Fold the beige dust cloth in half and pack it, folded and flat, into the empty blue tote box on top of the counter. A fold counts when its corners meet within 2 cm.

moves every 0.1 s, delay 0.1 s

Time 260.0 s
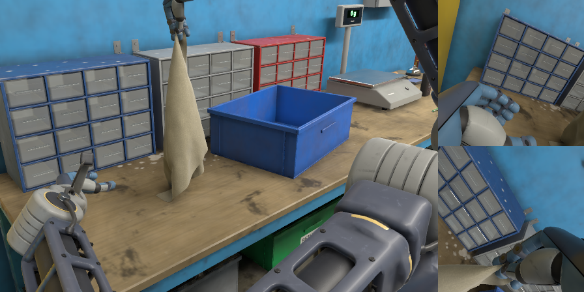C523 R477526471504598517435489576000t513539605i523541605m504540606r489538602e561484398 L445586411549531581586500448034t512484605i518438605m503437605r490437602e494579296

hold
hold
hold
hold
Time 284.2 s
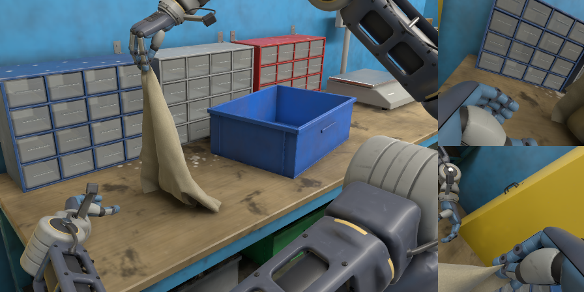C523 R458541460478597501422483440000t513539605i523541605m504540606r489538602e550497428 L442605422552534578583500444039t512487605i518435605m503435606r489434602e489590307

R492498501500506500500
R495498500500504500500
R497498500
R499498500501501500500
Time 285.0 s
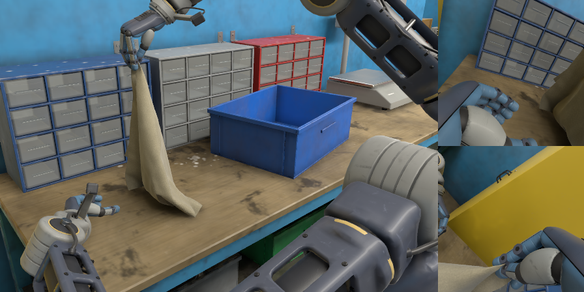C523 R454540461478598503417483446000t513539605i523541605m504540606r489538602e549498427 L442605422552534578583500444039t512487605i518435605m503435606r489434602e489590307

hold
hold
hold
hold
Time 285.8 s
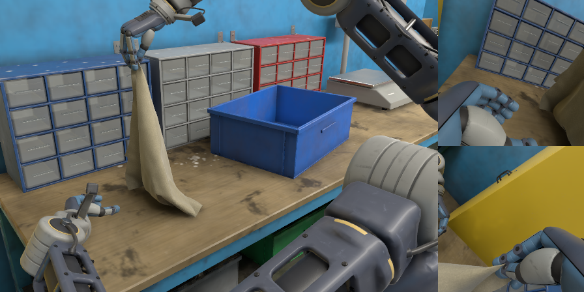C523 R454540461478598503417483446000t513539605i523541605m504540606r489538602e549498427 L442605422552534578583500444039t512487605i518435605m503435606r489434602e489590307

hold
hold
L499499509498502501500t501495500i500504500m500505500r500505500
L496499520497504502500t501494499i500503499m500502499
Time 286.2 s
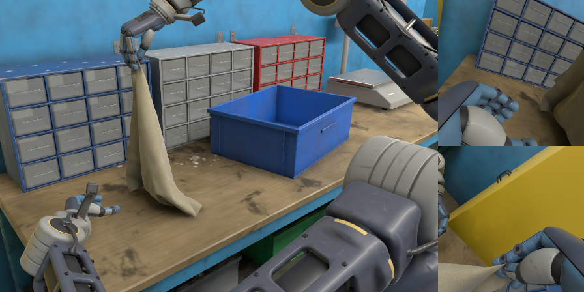C523 R454540461478598503417483446000t513539605i523541605m504540606r489538602e549498427 L442605422553534578583500444039t512486605i518435605m503435606r489434602e488589308

L494499531496505503500t500496500i500504500m500504500
L492499539495506504500t500494499i500504500m500502500
L491499542495507505500t500501500i500499500m501500500
L491499542495506505500t500501500i500500501m500501500
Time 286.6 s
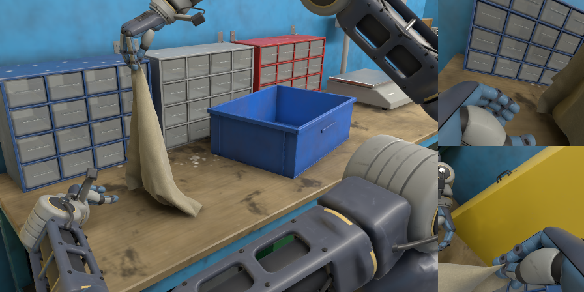C523 R454540461478598503417483446000t513539605i523541605m504540606r489538602e549498427 L438605437557542570577500437028t513480604i518440605m503439605r489439602e478586324

L492499543495506505500i500499500
L493500543495507505500e484485549
L498504542495506504500e489489547
L505508539496504504500e494496540
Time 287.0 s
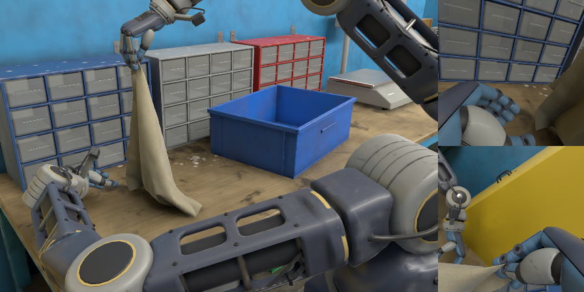C523 R454540461478598503417483446000t513539605i523541605m504540606r489538602e549498427 L435606456561551560570500429029t513482604i518439605m503440605r489439602e471580345

L513513533
L516516526
L516514519500500500500
L514511514
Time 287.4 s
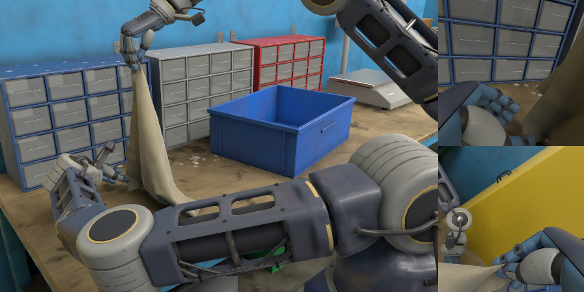C523 R454540461478598503417483446000t513539605i523541605m504540606r489538602e549498427 L440613470561555557568500427029t513482604i518439605m503440605r489439602e471583355

L510507509
L506504505
L503501502
hold
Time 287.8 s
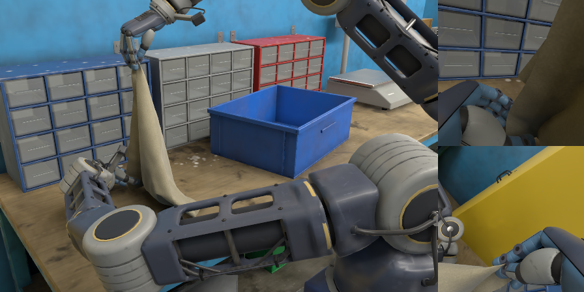C523 R454540461478598503417483446000t513539605i523541605m504540606r489538602e549498427 L443616474561555557568500427029t513482604i518439605m503440605r489439602e472584357

hold
L501499499t500496500i500505500m500505500r500505500
hold
Lt500496500i500505500m500505500r500505500
Lt500496500i500505500m500505500r500505500
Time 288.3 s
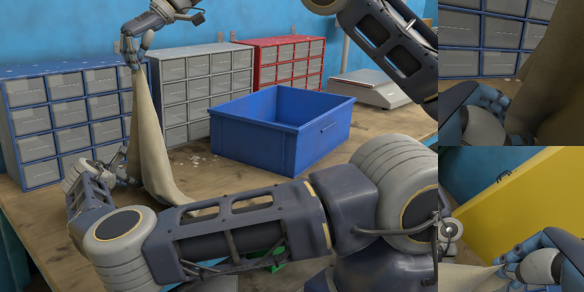C523 R454540461478598503417483446000t513539605i523541605m504540606r489538602e549498427 L443616474561555557568500427022t513479604i518443605m503444605r489443602e472584357

Lt500496500i500505500m500505500r500505500
Li500505500m500505500r500505500
Lt500496500i500505500m500505500r500506500
Lt500496500i500505500m500505500r500506500
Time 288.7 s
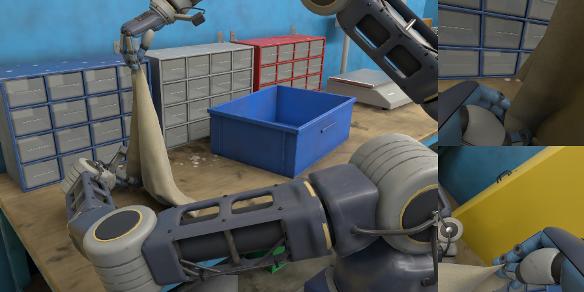C523 R454540461478598503417483446000t513539605i523541605m504540606r489538602e549498427 L443616474561555557568500427012t513475604i518449605m503450605r489449602e472584357

Lt500496500i500505500m500506500r500506500
Lt500496500i500505500m500506500r500506500
Lt500496500i500506500m500506500r500506500
Lt500496500i500506499m500506499r500506500
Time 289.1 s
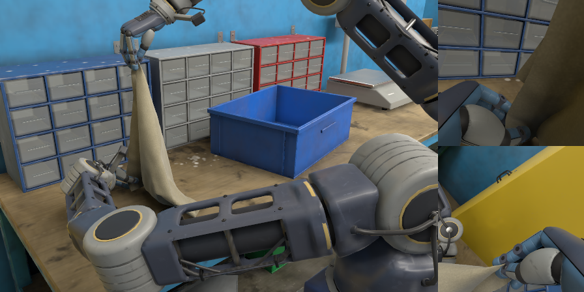C523 R454540461478598503417483446000t513539605i523541605m504540606r489538602e549498427 L443616474561555557568500427001t513470604i518455606m503457606r489457603e472584357

Lt500496500i500506498m500505499
Lt500495500
Lt500494500
hold
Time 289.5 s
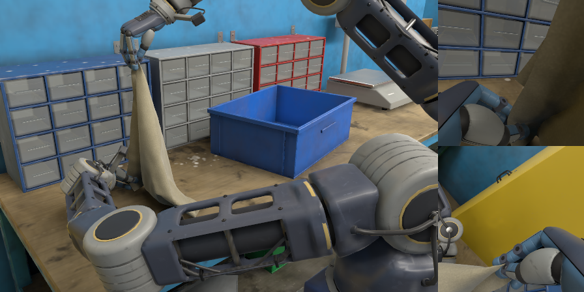C523 R454540461478598503417483446000t513539605i523541605m504540606r489538602e549498427 L443616474561555557568500427000t513468605i518458605m503461606r489461603e472584357

Lt501490497i499504499m501504499
Lt502482492i498509496m501506497
Lt502476489i498513494m501508496
hold
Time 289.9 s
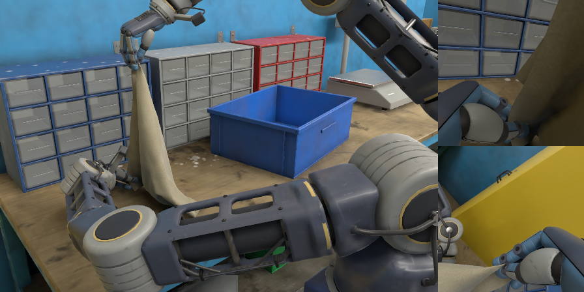C523 R454540461478598503417483446000t513539605i523541605m504540606r489538602e549498427 L443616474561555557568500427000t512467605i517458605m503461606r489461603e472584357

Lt503477490
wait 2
R502499499 L501497501499500501500
R503499498 L500496502499500503500
R504498497501500501500 L498494503498499505500
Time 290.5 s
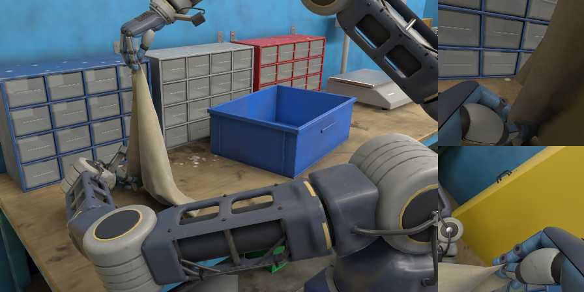C523 R454540461478598503417483446000t513539605i523541605m504540606r489538602e549498427 L443616474561556557568500427000t512467605i517458605m502462605r489462603e471583357

R506498496502500501500 L497492505496499507500
R508498496503499501500 L497489508496499510500
R511498497504499501500 L497488511496499512500
R514497498505499501500 L498486513495499514500
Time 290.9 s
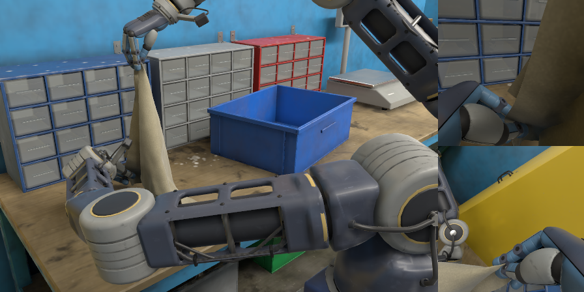C523 R457540459477597506418484445000t513539605i523541605m504540606r489538602e553494424 L441613477552566554569505428000t512467605i517458605m502462605r489462603e469574360

R517497499505499501500 L500484515496500516500
R519498501505500501500 L503483517497501516500
R521498502505499501500 L505483519498501516500e501464519
R522498503505499501500 L506482519500502516500e503464519
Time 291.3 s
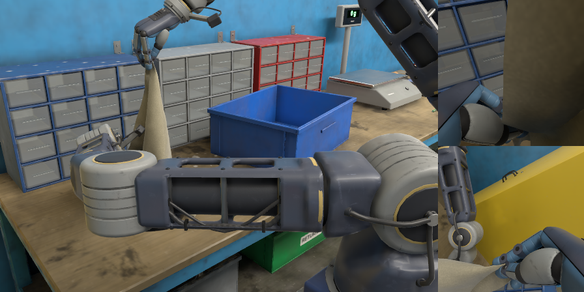C523 R464539460475596513419487443000t513539605i523541605m504540606r489538602e559487421 L441607484535579550566517427000t512466605i517458605m502463605r489462603e469558367

R524498504504499501500 L508482520501503516500
R525498505504499501500 L510482520502504516500
R525498507505499501500 L511482521503505516500
R525499507505499501500 L512483520503507515500e513467527
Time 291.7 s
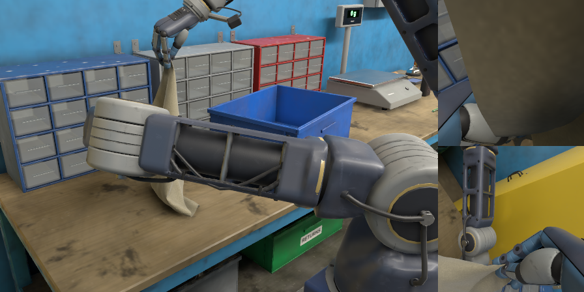C523 R474539462473594519420489441000t513539605i523541605m504540606r489538602e568482419 L443599493518584551556534424000t512466605i517458605m502463605r489462603e472542377

R526500507504499501500 L513483520504508514500e518465530
R527500508504499501500 L513482519504508514500e518471529
R527499509505499501500 L514480520504509514500e514483522
R528499508505499501500 L514481520504510514500
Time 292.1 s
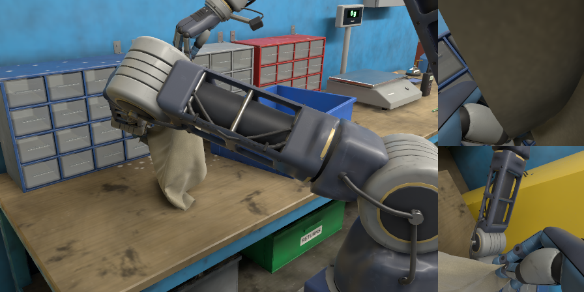C523 R485539466471592525421492439000t513539605i523541605m504540606r489538602e576478418 L449592503506584554537549421000t513466605i517458605m502463605r489462603e479530388

R528500508505499501500 L516480520504511513500
R528501509505499501500 L517480520503511513500
R528501508505499501500 L516480519502511513500
R528501508505499501500 L516480518501512513500
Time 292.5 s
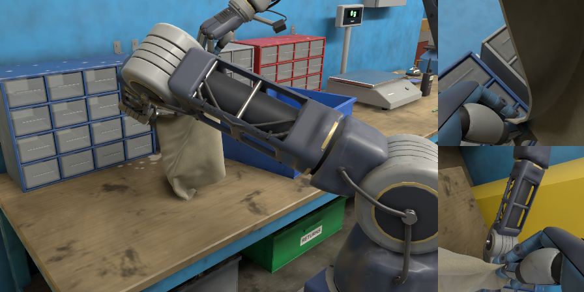C523 R497540471469589532422495437000t513539605i523541605m504540606r489538602e584475416 L455583512498581558512558419000t513466605i517457605m502463605r489462603e483528395

R527501507504499501500 L516479517500511513500
R526502507504500501500 L516479516499510513500
R525502506505499501500 L515479515498510513500
R523502505505499501500 L515479513497509513500
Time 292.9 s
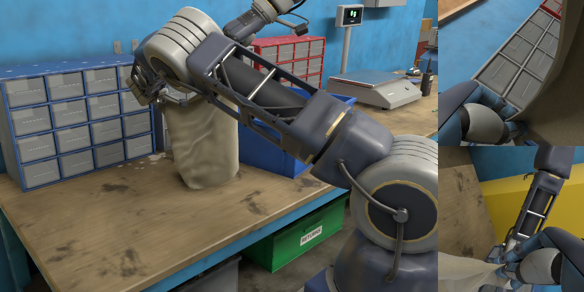C523 R509541474467586538423498436000t513539605i523541605m504540606r489538602e591473415 L461575520492581558487557419000t513465605i517457605m502463605r489462603e491522404

R522503504505499501500 L514478511496509513500
R521503502505499501500 L513478510496508513500
R519503501505499501500 L513478508495507513500
R517503499505499501500 L511478505494506513500
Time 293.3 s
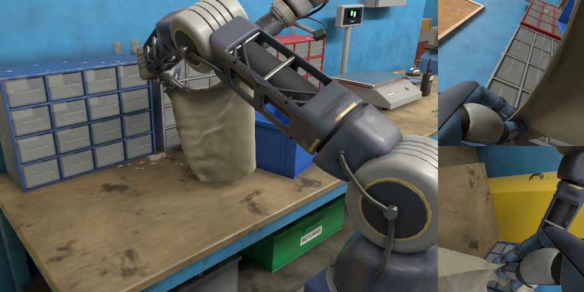C523 R518542476465583544424502435000t513539605i523541605m504540606r489538602e597471413 L467566525483582555465547419000t513465605i517457606m502463605r489462603e501516410

R516504497505499501500 L509477504494505513500
R513504495505499501500 L508478501493504513500
R511504494505499501500 L507478499492503513500
R509503493504499501500 L505478497492502512500
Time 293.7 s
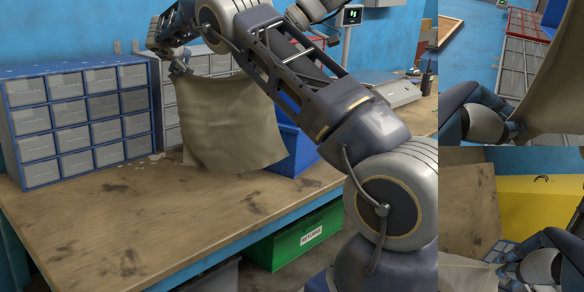C523 R524544475462578549425506434000t513540605i523541605m504540606r489538602e602470410 L470556526470582548451530418000t513465605i517457606m503463605r489462603e510510414

R507503492504500501500 L504480496493501511500
R505502493503500501500 L504483496494501510500
R504502494503499501500 L504486496495501508500
R504501496 L503490496496500505500
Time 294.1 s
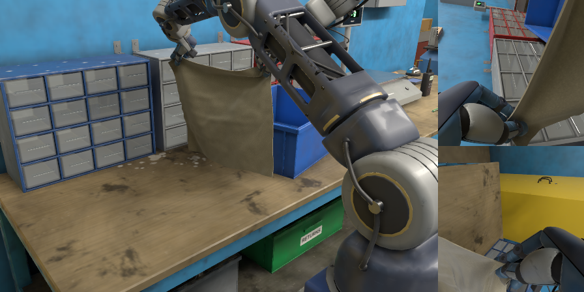C523 R526546473461575553425508434000t513540605i523541605m504540606r489538602e605470408 L471548525457581541446513417000t513465605i517457606m503463605r489462603e517506416

R503500497 L502494497
L502496498499500501500
hold
hold
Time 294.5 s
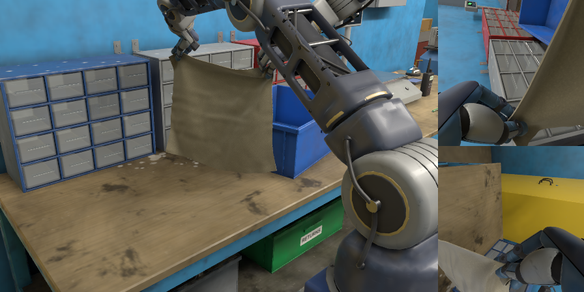C523 R527546472460574554426509434000t513540605i523541605m504540606r489538602e606470408 L472546524455581538446509417000t513465605i517457606m503463605r489462603e518505416

R500499499501500500500
hold
R501499499
hold
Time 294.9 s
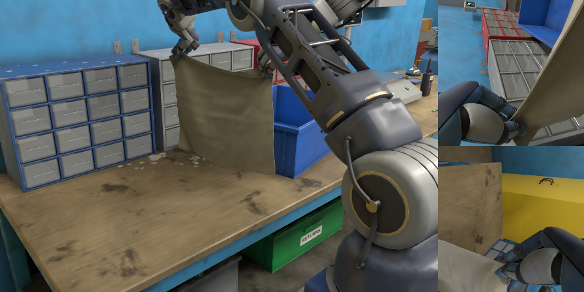C523 R527546472460574554426509434000t513540605i523541605m504540606r489538602e606470407 L472546524455581538446509417000t513465605i517457606m503463605r489462603e518505416

hold
hold
hold
hold
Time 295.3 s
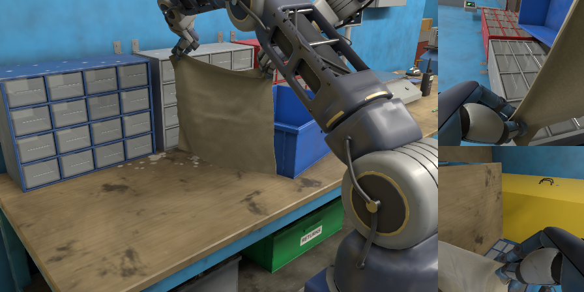C523 R527546472460574554426509434000t513540605i523541605m504540606r489538602e606470407 L472546524455581538446509417000t513465605i517457606m503463605r489462603e518505416

hold
hold
hold
hold
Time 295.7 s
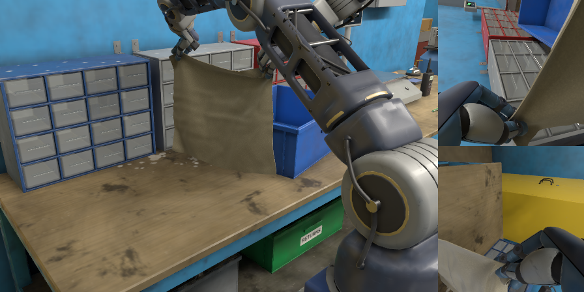C523 R527546472460574554426509434000t513540605i523541605m504540606r489538602e606470407 L472546524455581538446509417000t513465605i517457606m503463605r489462603e518505416

hold
hold
hold
hold
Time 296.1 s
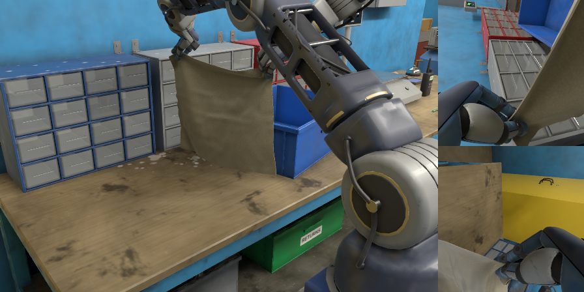C523 R527546472460574554426509434000t513540605i523541605m504540606r489538602e606470407 L472546524455581538446509417000t513465605i517457606m503463605r489462603e518505416

hold
hold
hold
hold
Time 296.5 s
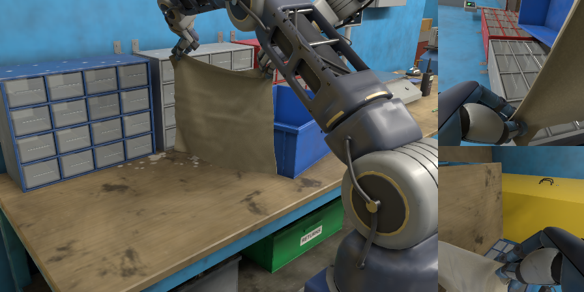C523 R527546472460574554426509434000t513540605i523541605m504540606r489538602e606470407 L472546524455581538446509417000t513465605i517457606m503463605r489462603e518505416

hold
hold
hold
hold
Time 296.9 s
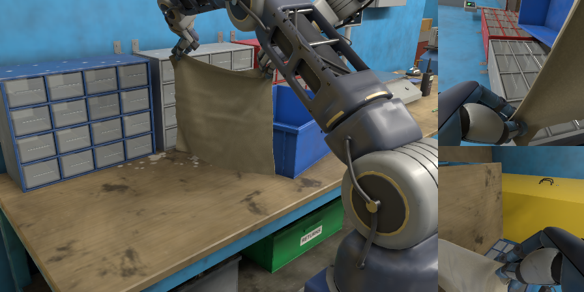C523 R527546472460574554426509434000t513540605i523541605m504540606r489538602e606470407 L472546524455581538446509417000t513465605i517457606m503463605r489462603e518505416

hold
hold
hold
hold
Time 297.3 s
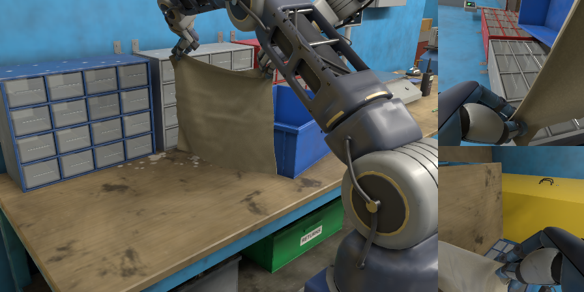C523 R527546472460574554426509434000t513540605i523541605m504540606r489538602e606470407 L472546524455581538446509417000t513465605i517457606m503463605r489462603e518505416

hold
hold
hold
hold
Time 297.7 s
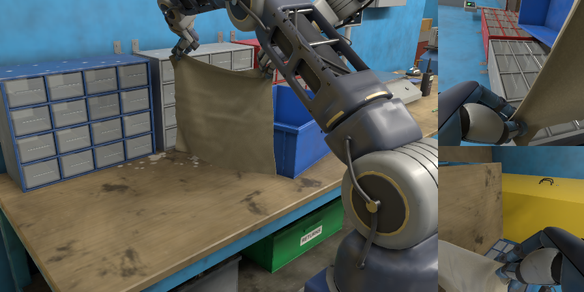C523 R527546472460574554426509434000t513540605i523541605m504540606r489538602e606470407 L472546524455581538446509417000t513465605i517457606m503463605r489462603e518505416

hold
hold
hold
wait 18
Re495499498
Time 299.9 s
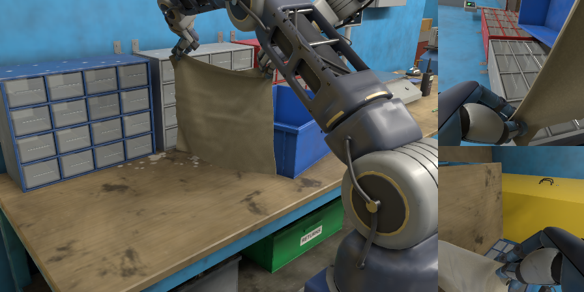C523 R527546472460574554426509434000t513540604i523541605m504540607r489538602e606470407 L472546524455581538446509417000t513465605i517457606m503463605r489462603e518505416

hold
hold
hold
hold
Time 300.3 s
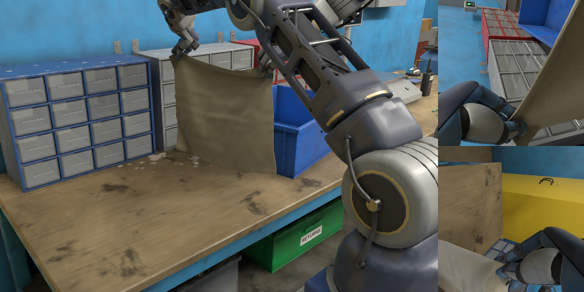C523 R527546472461574554426509434000t513540604i523541605m504540607r489538602e605470407 L472546524455581538446509417000t513465605i517457606m503463605r489462603e518505416

Re496500498
R501499499
hold
hold
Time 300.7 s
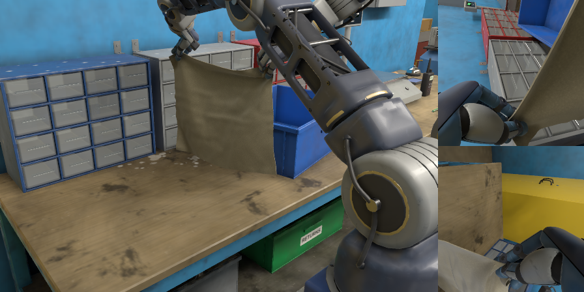C523 R527546472460574554426509434000t513540604i523541605m504540607r489538602e605470407 L472546524455581538446509417000t513465605i517457606m503463605r489462603e518505416

Re496500498
hold
Re494500498
hold
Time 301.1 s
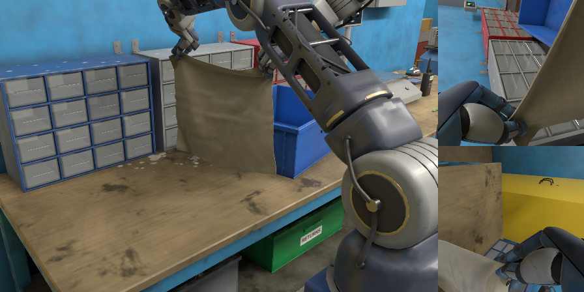C523 R527546472460574554426509434000t513540604i523541605m504540607r489538602e603470406 L472546524455581538446509417000t513465605i517457606m503463605r489462603e518505416

Re493501497
Re490501494
R500502498 L500502498
R499507497 L499507497
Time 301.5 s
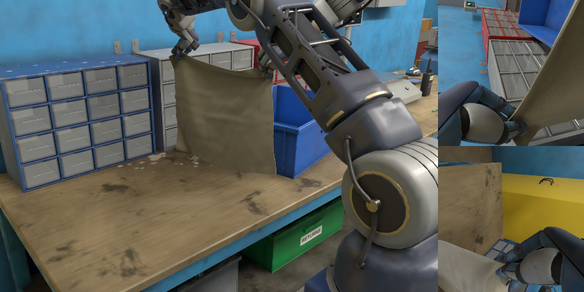C523 R527546472461574554426509434000t513540604i523541605m504540607r489538602e601470404 L472546524455581538446509417000t513465605i517457606m503463605r489462603e518505416

R496515493499500500500 L495515493501500499500
R492523489 L491523489
R489527486499499500500 L488527486502500499500
R486527483498499500500e517513549 L486528483502500498500
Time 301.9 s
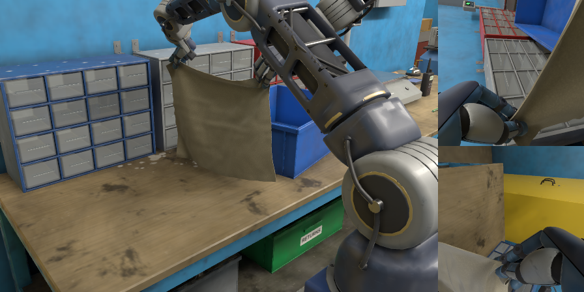C523 R524555469460575554426508433000t513540605i523541605m504540606r489538602e613472422 L469555521455581539446510417000t513465605i517457606m503463605r489462603e513505413

R484526481e512518552 L483526480502500498500
R483525479499500499500e506522552 L483525479502501498500
R482525478499499499500e497524550 L482525479502501498500
R482524479499499500500e489525545 L481525479501500498500e480509487
